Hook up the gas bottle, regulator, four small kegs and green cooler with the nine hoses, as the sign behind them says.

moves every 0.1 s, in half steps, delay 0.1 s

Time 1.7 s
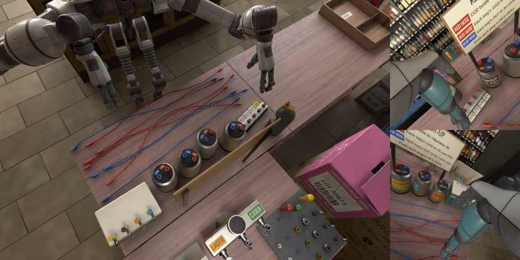C566 R422692374500600501538501408119t521486652i530630654m506630655e304681396 L580705408500600500462500592119t521514652i530370654m506370654e575729515

hold
Ri499500500m500498500
Ri497500500m500476498
Ri494500500m501446482
Ri493500499m502435454
Rm502455449
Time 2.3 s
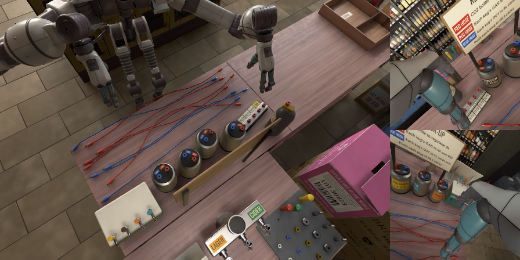C566 R422692374500600501538501408108t521486652i527630653m506600650e304681396 L580705408500600500462500592119t521514652i530370654m506370654e575729515

Rm502481465
hold
Rm500498492
Rm500500495
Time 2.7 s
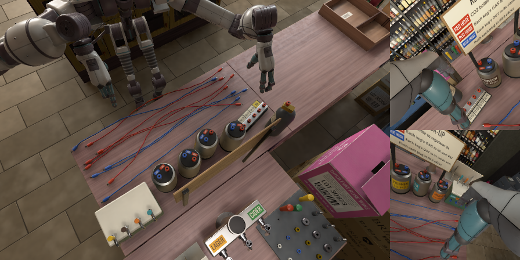C566 R422692374500600501538500408083t521486652i522626654m508554598e304681396 L580705408500600500462500592119t521514652i530370654m506370654e575729515

Li499500500m500502500
Li497500500m500524498
Li494500500m500554482
Li493500499m502565454
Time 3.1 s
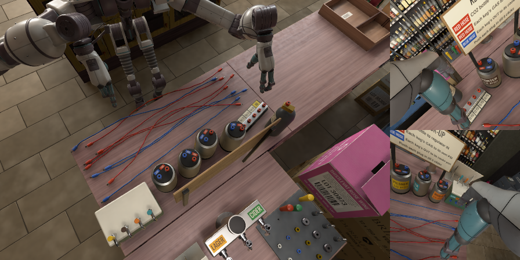C566 R422692374500600501538501408083t521486652i522626654m508554593e304681396 L580705408500600500462500592119t521514652i529370654m506378654e575729515

Lm503545449
Lm502518465
hold
Lm500502492
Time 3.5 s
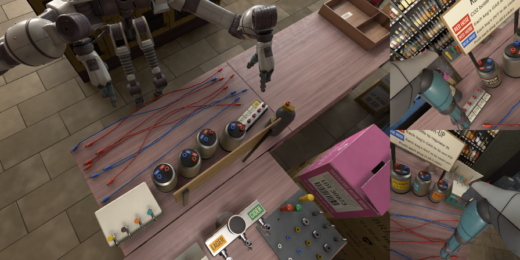C566 R422692374500600501538501408083t521486652i522626654m508554593e304681396 L580705408500600500462500592084t521514652i522374654m508444601e575729515

Lm500501495
B497502506
B488505520
B477509539
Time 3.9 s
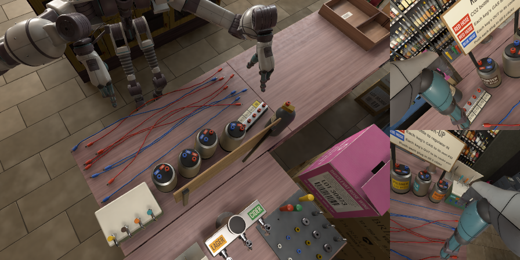C566 R422693374500600501539501408083t521486652i522626654m508554593e305681396 L580705409500600500461500592083t521514652i522374654m508446594e575729516

B469513554
B465515560
B467514556
B474511544
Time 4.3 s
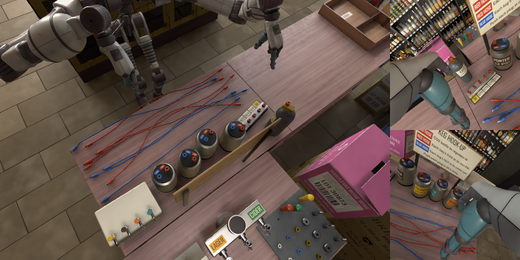C566 R444692391500600501551501414083t521486652i522626654m508554593e324681396 L596705447500600500449500586083t521514652i522374654m508446593e576729551

B486506526
hold
hold
hold
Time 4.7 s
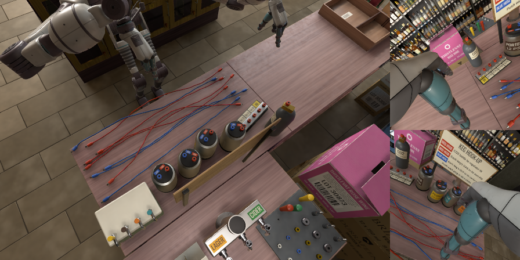C566 R457692404500600500559500419083t521486652i522626654m508554593e338681397 L603705473500600499441501581083t521514652i522374654m508446593e574729575

hold
hold
hold
hold
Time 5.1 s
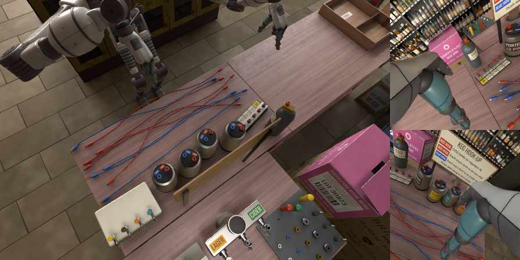C566 R457692402500600501558501419083t521486652i522626654m508554593e337681397 L603705470500600500442500581083t521514652i522374654m508446593e574729573

hold
R505502503505500495500t500502501i500498501 Lt500498501i500502501
R512500518511500490500t500505501i500494500 L502500501t500495501i500506500
R522500533521502485500t500508501i500492500 L503500503500502500500t500492501i500509500
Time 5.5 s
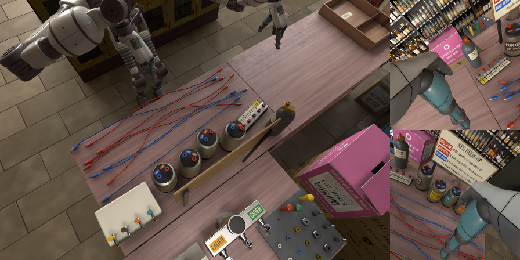C566 R457693402501600502558501419082t521487652i522625654m508554593e337681397 L603705470500600500442500581082t521513652i522375654m508446593e574729574

R530500543530504479500t500510501i500491500 L503502503t500490501i500509500
R540496554543506472500t500511501i500491500 L506504502500502500500t500489501i500509500
R545490565552508466500t500507499i500490500 L506506502500504500500t500493499i500510500
R545476572563512463500t500505499i500490497e489532501 L506506502500504500500t500495499i500510497
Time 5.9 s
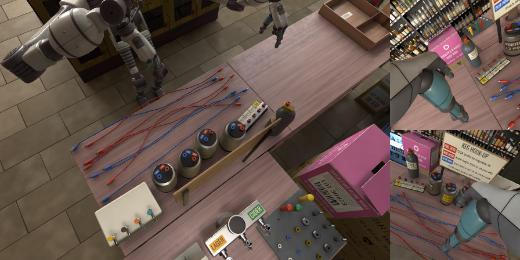C566 R465692414519595526557511418062t522500654i522611655m508554593e337686396 L604706471500600500443500582061t522500654i522389655m508446593e574729574

R542464575569514464500t500506499i500490491e485530502 L508506502500504500500t500493499i500510491
R540452570573516465500t499509500i501490487e487532503 L507504504t499491500i501509487
R535442563576518468500t500509497i502491484e489530503 L507504504500504500500t500491497i503509484
R530432551580518471500t501510492i503491490 L508506502500504500500t501491492i503509490
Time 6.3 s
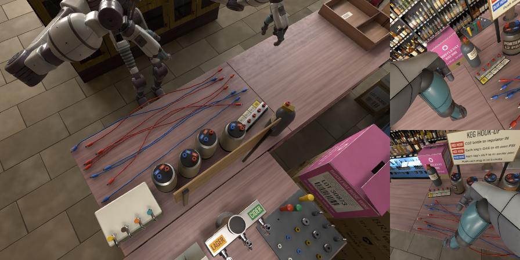C566 R474684428542570558554532422048t521507653i522597645m508554593e336691396 L605707471500600500445500584047t521492653i522403645m508446593e574729575

R525424540582520472500t503511484i502491495 L508506502500504500500t503489484i502509495
R520418526585520475500t502510483i501491499 L506506502500504500500t502490483i501509499
R515412514587520477500t501509489i501495500 L506504502500504500500t501491489i500505500
R510410501588520480500t500509495i501495500e483518508 L508506502500504500500t500491495i500505500
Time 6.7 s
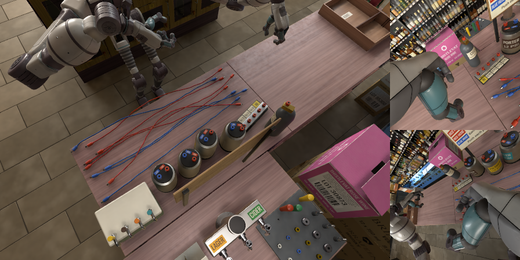C566 R481666438561520577554561442027t524522638i525585635m508554593e334697397 L607708472500600500448500585027t524478638i526415635m508446593e574730576

R507410487589520482500t500509499i500496500 L508506502500504500500t500491499i500504500
R504412470591518484500 L507506504
R499418456591518484500t500502500i500499500 L505504503500504500500t500498500
R495424441593518485500t500502500 L506506502500504500500t500498500
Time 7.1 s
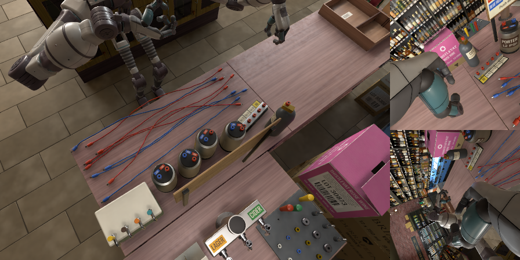C566 R483645435570466562557579479014t524533634i526580635m508554593e331700398 L608709472500600500450500586014t524467634i526420635m508446593e574730577

R489430431593516485500t500503500e470494513 L506504502500504500500t500497500
R486442420595514485500t500500499i500498499m500500499 L508504502500504500500t500500499i500501499m500500499
R483452415590514486500t501503498i501495498m500500497 L508504502500504500500t501497498i501505498m500500497
R484472428571512490500t500500499i500500501m500500499 L506504502t500500499i500500501m500499500
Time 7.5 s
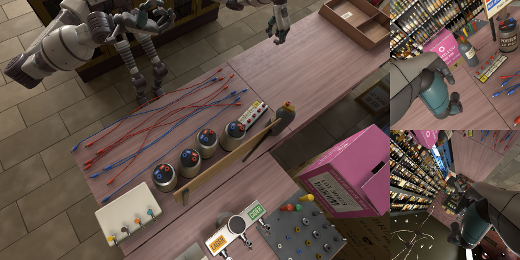C566 R481629419569430518566572524011t524535633i526580635m508554593e325700401 L609710473500600500453500588011t524465633i526420635m508446593e573730577

R486484445552508491500t500503500i500499500 L504504501500502500500t500497500i500502500m500500499
R489494454541506494500t499500501i499503501m500500502 Lt500500501i500497501m500500502
R491494456536506495500t500500501m500500501 L502502501i500498500m500500501
R489492456539506494500 L504502501500502500500
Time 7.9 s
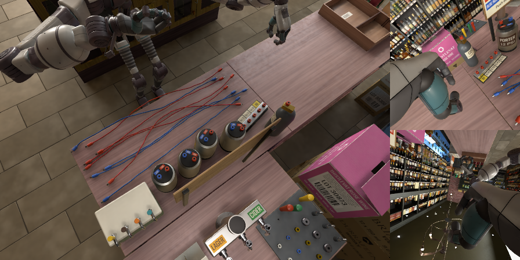C566 R478625404564426480573550547009t524537633i526579635m508554593e317690404 L610711473500600500454500589009t524463633i526421635m508446592e573730578

R485496448548506492500 L503504503
R480502435556508490500e469448523 L503504503500502500500
R475508423563510490500e472458522 L504502501500502500500
R469520411574512486500e477470519 L506504502500504500500
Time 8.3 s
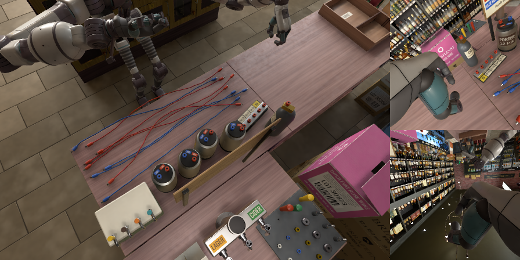C566 R474625391557434451578525557010t524536633i526580635m508554593e311680409 L611712473500600500455500589010t524464633i526420635m508446593e573731578

R462528401583516482500 L506504502
R456548398588518480500 L506508502500504500500
R453556403589518478500 L508504502500504500500
R449570410589520476500 L508504502500504500500
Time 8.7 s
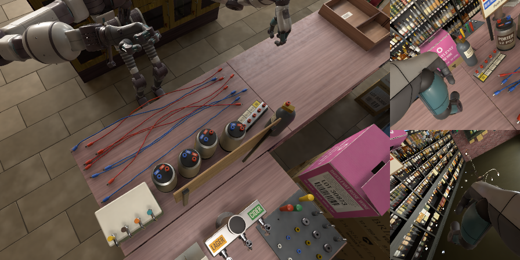C566 R466631372544461419584486553010t524536633i526580635m508554593e308678411 L612712474500600500457500590010t524464633i526420635m508446593e573731579

R445576417587522475500e485502511 L508504502500504500500
R442586429585526475500e483504510 L506506502500504500500
R440590439583528474500e487504509 L506506502500504500500
R438600451581532474500e488508507 L506508502500504500500
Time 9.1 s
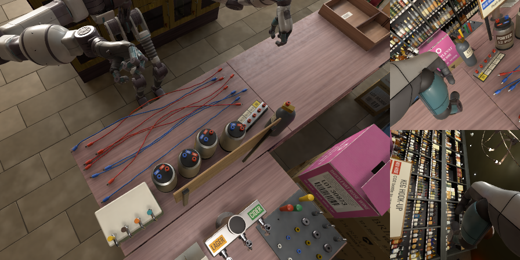C566 R453649354528511405582446518010t524536633i526580635m508554593e304679413 L614713474500600500460500592010t524464633i526420635m508446593e573731579

R435600462579534473500e490508508 L508504502500504500500
R432606474577538475500e485508509 L508504502
R427604485573542476500 L508504502501504498500
R426602497570544477500 L508504502501504498500
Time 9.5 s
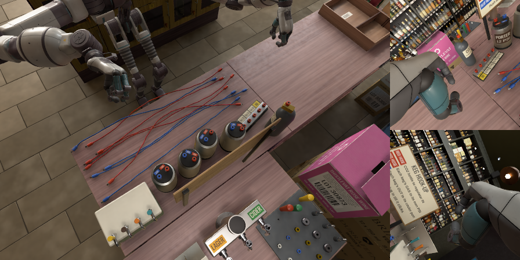C566 R439673346514559420567435465010t524536633i526580635m508554593e301681416 L615715474499600500463500593010t524464633i526420635m508446593e573731579

R425602509569546481500 L505508503500504500500
R425598520566550484500 L506506502500504500500
R422594529561552487500 L508504502500504500500
R424584538556552490500 L508504502
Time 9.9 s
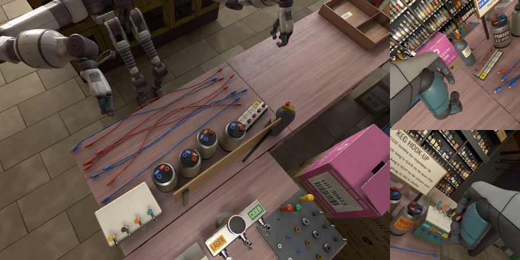C566 R421699350505591459534460415010t524536633i526580635m508554593e297684418 L617716475500600500466500594010t524464633i526420635m508446593e573731580

R427576543551552495500e492500508 L505504503500504500500
R437558542542544499500 L503504503
R451542537533536500500 L504504501
R466528528524526502500 L504502501502502501500
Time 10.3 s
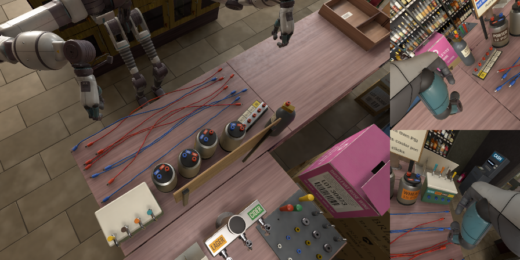C566 R407713359502599487504487401010t524536633i526580635m508554593e295685420 L618716475500600500468500595010t524464633i526420635m508446593e573732580

R477518517516518502500
R490508508508508502500
hold
L500500500
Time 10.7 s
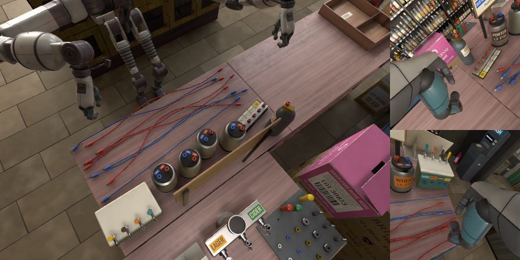C566 R402717364501600500490500400010t524536633i526580635m508554593e294685421 L618717475500600501469499595010t524464633i526420635m508446593e573731580

hold
hold
hold
R510502503 L501504496498502499500
R523506508500496500500 L503510490494504500500
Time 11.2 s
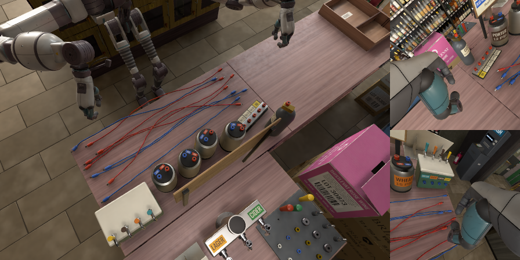C566 R402717364500600500490500400010t524536633i526580635m508554593e295685420 L618717475500600501469499595010t524464633i526420635m508446593e573731580

R546514514501492498500 L503520480490510499500
R565520519501490498500 L504530470488514499500
R582526526501488498500e548482465 L506538462485518500500
R594528529501486498500 L507542456482520499500
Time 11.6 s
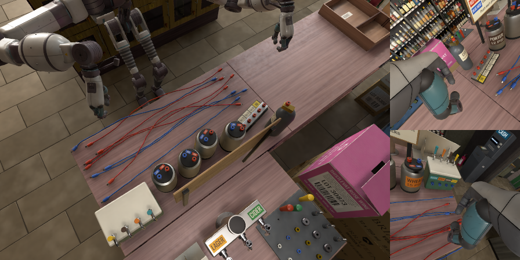C566 R412720368501600500496500400010t524536633i526580635m508554593e299684416 L619721470500600493476507597010t524464633i526420635m508446593e572735579

R599528532501484496500 L506544454480522499500
R601530533501484496500 L505546456480522499500
R599530532501484496500 L506544454480522499500
R599530532501484496500e576490462 L506546454480522499500
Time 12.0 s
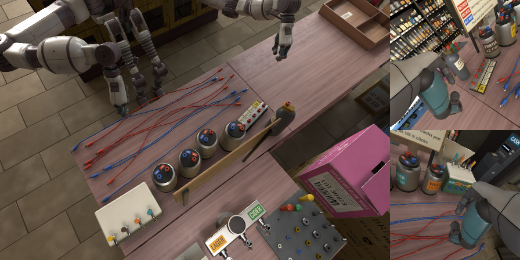C566 R436727375503600501508501400010t524536633i526580635m508554593e317681405 L620731459498597478494522597010t524464633i526420635m508446593e568744574

R599530532501484496500e578490464 L506546454479522501500
R600528530501484496500e577494466 L508546454479520501500
R599530532501484496500e578498469 L508546454480520499500
R599530532501484496500 L506544454480520499500
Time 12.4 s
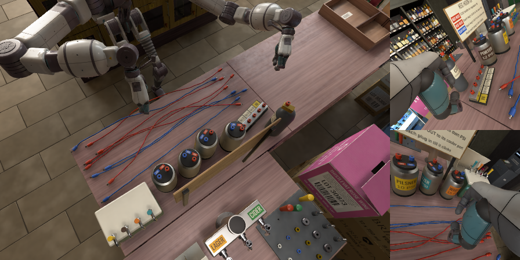C566 R455732380504600502518501402010t524536633i526580635m508554593e329680400 L621740450494594466507535594010t524464633i526420635m508446593e565749568

R599530532501484496500 L505538458482518499500
R600528530501484496500e587508477 L505534466486516498500
R600530530501484496500e586508481 L504524476490512497500
R599528532502484494500e587510485 L502514486492508498500
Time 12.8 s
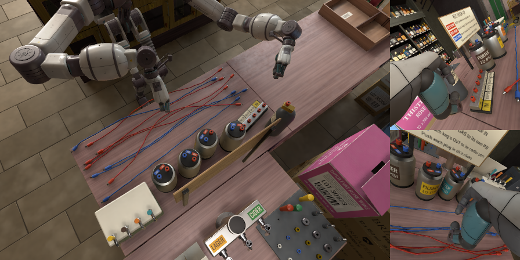C566 R476739387505600503530502404010t524536633i526580635m508554593e348681394 L622747441489589456519545587010t524464633i526420635m508446593e563753559

R599526532502484494500e582508488 L502502494
R597528532501484496500e585512491
R599530532499484496500e588518494
R602530531499484496500e585516498
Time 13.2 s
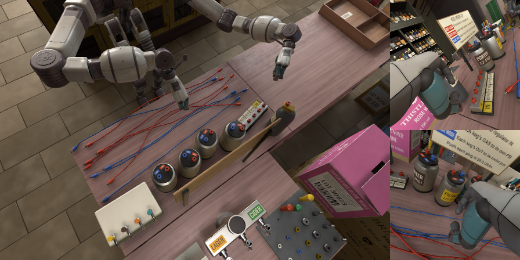C566 R497745393507600505540502409010t524536633i526580635m508554593e366682391 L622748440489588454521547585010t524464633i526420635m508446593e562754557

R600532530501484496500e584518501
R600528530502484494500e585518506
R599530532502484494500e585524508
R600528530499486496500e584526510
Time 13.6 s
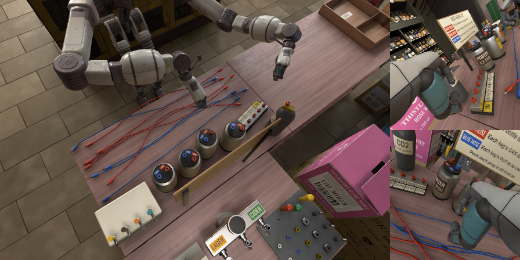C566 R518751400508599507551502414010t524536633i526580635m508554593e385686391 L622748440489588454521547586010t524464633i526420635m508446593e562753557

R600530530499486496500e585524514
R598528530501484496500e580524517
R589522525501486496500e572518519
R573522521501488496500e559518518
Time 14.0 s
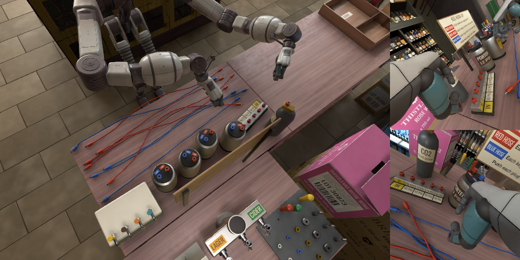C566 R541758407509599509561501421010t524536633i526580635m508554593e407692395 L622748440489588454521547586010t524464633i526420635m508446593e562754557

R552514516499492496500e540512514
R530510510499496496500e525510509
R514502502
hold
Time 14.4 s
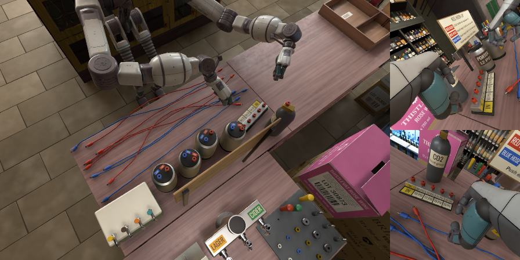C566 R549761409510599509564500423010t524536633i526580635m508554593e414693397 L622749440489588454521547586010t524464633i526420635m508446593e562754557

R501496498
hold
R502502501
R505506503
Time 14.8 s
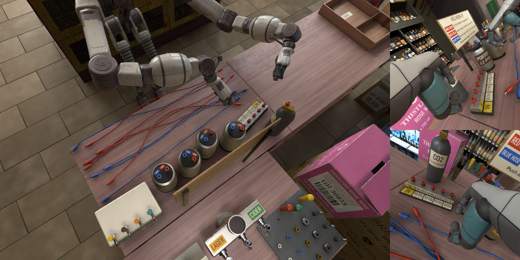C566 R549760409511599509564500423010t524536633i526580635m508554593e414693397 L622748440489588454521547586010t524464633i526420635m508446593e562754557

R512512509
R520522518
R530530528
R542540538500498500500e548520521
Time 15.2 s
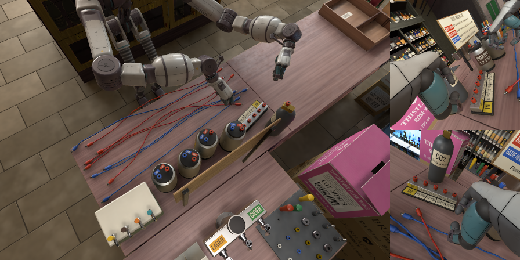C566 R552763412511599509564500423010t524536633i526580635m508554593e416695398 L622748440489588454521547586010t524464633i526420635m508446593e562754557

R549546542e559522528
R552550545e560528530
R550552546500500500500e558532532
R545544541e550530530
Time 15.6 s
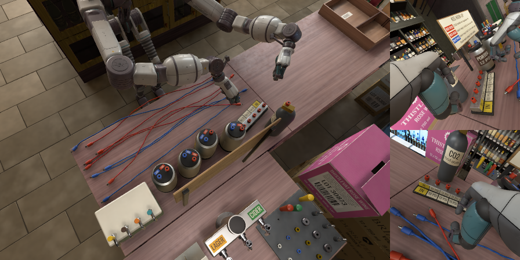C566 R562773420510599509565500424010t524536633i526580635m508554593e427700403 L622748440489588454521547586010t524464633i526420635m508446593e562753557

R537534532e539520525
R525526523
R515516514
R509506506
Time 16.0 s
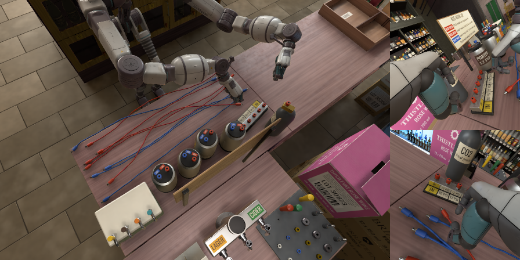C566 R569780426510599509565500424010t524536633i526580635m508554593e436705408 L622748440489588454521547586010t524464633i526420635m508446593e562754557

hold
hold
hold
R499500502502500501500t500497500i500503500
R501502504503500503500t500493501i499507500
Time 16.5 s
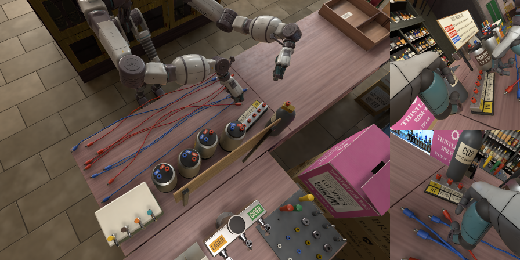C566 R570780427511599509565500424010t524536633i526580635m508554593e438706409 L622748440489588454521547586010t524464633i526420635m508446593e562754557

R504504509507500506500t500490501i499509500
R507506514509500506500t499489502i498510501
R510506517510500509500t498490507i498510507
R511506521512500511500t497490512i498507510
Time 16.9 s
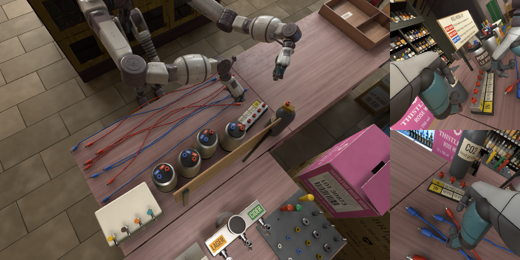C566 R571782430506599515564508424031t523523637i524594638m508554593e440707411 L622748440489588454521547586010t524464633i526420635m508446593e562754557

R511506521513500512500t498491514i498506513
R509508521512500509500i499502509
R510508519510500509500t500498504i499504505
R508506517510500509500t500499501
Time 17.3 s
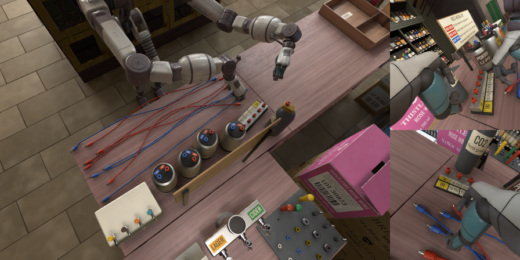C566 R573783435498597524563519425043t521514651i522600652m508554593e445708415 L622748440489588454521547586010t524464633i526420635m508446593e562754557

R505506512509500506500i500503501
R504508507505500503500t500501500
R501512502t500499500e505498503
R500516500e503500503
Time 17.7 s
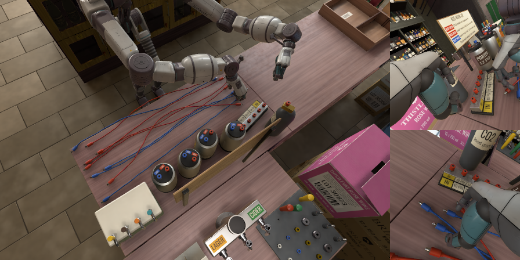C566 R574784437495596528563525426044t521514651i522603653m508554593e447710416 L622748440489588454521547586010t524464633i526420635m508446593e562754557

R500520500
R500522500
R500520500t499500500
R500512500
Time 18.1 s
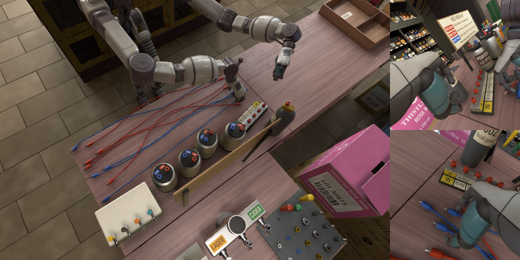C566 R574789437495596528563525426045t521513651i522603653m508554593e447711417 L622748440489588454521547586010t524464633i526420635m508446593e562754557

hold
Rt501500500
hold
hold
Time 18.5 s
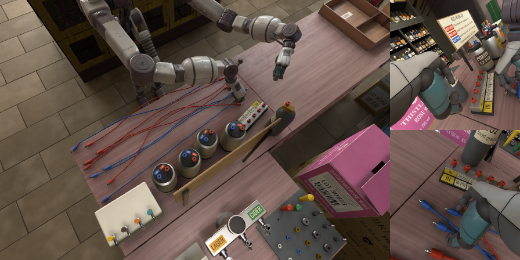C566 R574790437495596528563524426045t521513651i522603653m508554593e447712417 L622748440489588454521547586010t524464633i526420635m508446593e562754557

hold
R506500493
R512500487
R520500480
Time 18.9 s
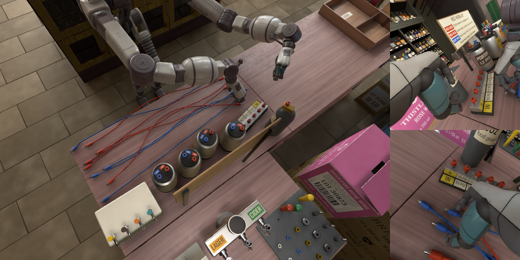C566 R574790436495596528563524426045t521513651i522603653m508554593e447712417 L622748440489588454521547586010t524464633i526420635m508446593e562754557

R523500475
R523500477
R518496480
R511480488498500499500
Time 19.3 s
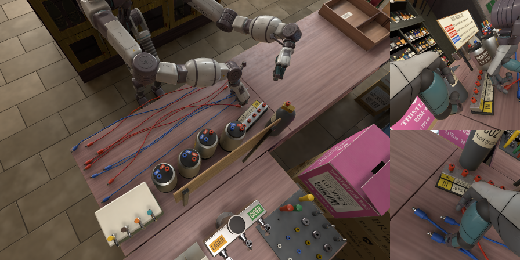C566 R579789431495596528563525426045t521513651i522603653m508554593e451713420 L622748440489588454521547586010t524464633i526420635m508446593e562754557

R503466495e505474497
R500464500
R498472499
R499486502
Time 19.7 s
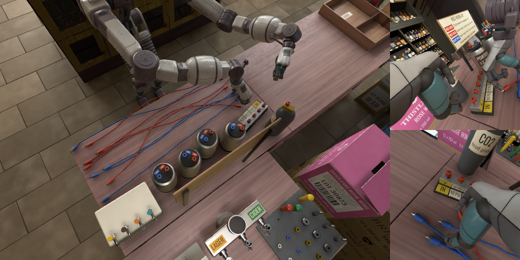C566 R579783430495596527563524426045t521513651i522603653m508554593e451708419 L622748440489588454521547586010t524464633i526420635m508446593e562754557

hold
hold
hold
R496498499498500499500i500498497
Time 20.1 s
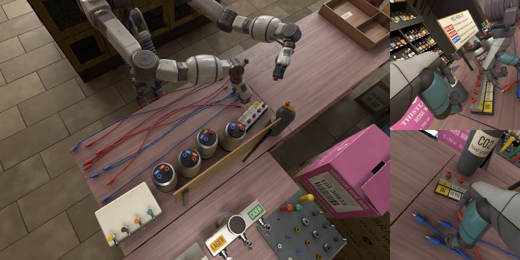C566 R579782430495596527563524426045t521513651i522603653m508554593e451708419 L622748440489588454521547586010t524464633i526420635m508446593e562754557

R494496498497500497500t501503494i501495491
R489494495493500494500t502508487i502492487
R483494495492500492500t502510483i502491486
R477492494488500491500t501510488i502491492
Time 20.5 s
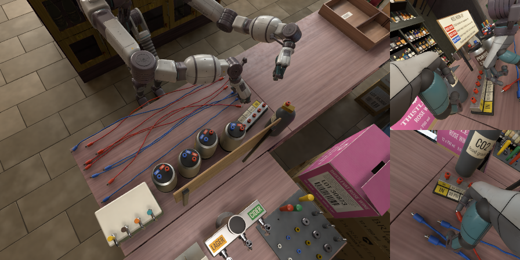C566 R578781429498597524563520425034t523520642i523595641m508554593e449707418 L622748440489588454521547586010t524464633i526420635m508446593e562754557

R474490495487500488500t501509495i502491497
R475488493487500488500t500510499i501494500
R477490494488500489500t500507500i501495500e473486478
R483494495490500491500i500495500
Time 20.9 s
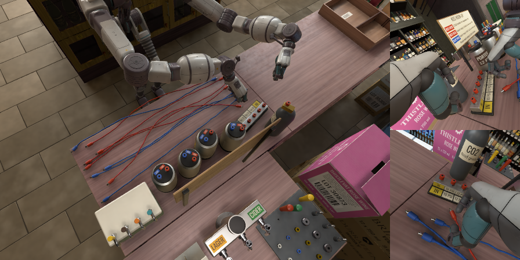C566 R573779428507599513564505424016t524533634i526584636m508554593e441705411 L622748440489588454521547585010t524464633i526420635m508446593e562754557

R486496498491500494500t500500499i500496500
R492498498t500500499
Rt500502500
R500500500500500500500t501500500i500498499
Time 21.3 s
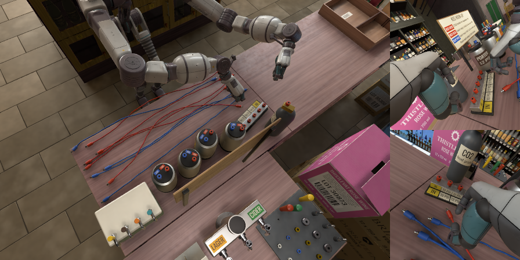C566 R571778427510599509565500424013t524534633i526580636m508554593e439704410 L622748440489588454521547586010t524464633i526420635m508446593e562754557

Rt501504499i501495498m500500497
Rt500502500i500501500m500500501
Rt500503499i500499499m500500499
Rt499500501i499502501m500500502
